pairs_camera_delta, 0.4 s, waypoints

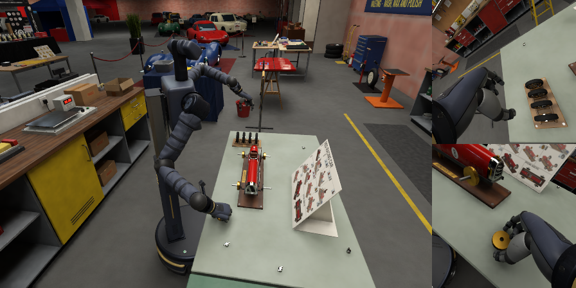R 28 347 1165, -1 65 76, 100 -6 7, 35, tips 15 12 124, 15 81 126, 6 43 74, -10 40 66, -21 39 60. L 217 -247 1713, 3 87 49, -100 6 -5, 42, tips 15 -7 124, 15 -86 126, 6 -43 74, -10 -40 66, -21 -39 59. Base. Camera 892, -3 -87 -49

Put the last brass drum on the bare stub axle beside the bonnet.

R: position x=+0 y=+1 z=+1 grip=-8 thumb thumb_x=+0 thumb_y=+5 thumb_z=+0 index index_x=+0 index_y=-8 index_z=+0 middle middle_x=+0 middle_y=+0 middle_z=+0 ring ring_x=+0 ring_y=+0 ring_z=+0 little little_x=+0 little_y=+0 little_z=+0 | L: position x=+0 y=+0 z=+0 grip=-1 thumb thumb_x=+0 thumb_y=+0 thumb_z=+0 index index_x=+0 index_y=+0 index_z=+0 middle middle_x=+0 middle_y=+0 middle_z=-1 ring ring_x=+0 ring_y=+0 ring_z=+0 little little_x=+0 little_y=+0 little_z=+0 | base forward=+0 left=+0 turn_left=+0.0
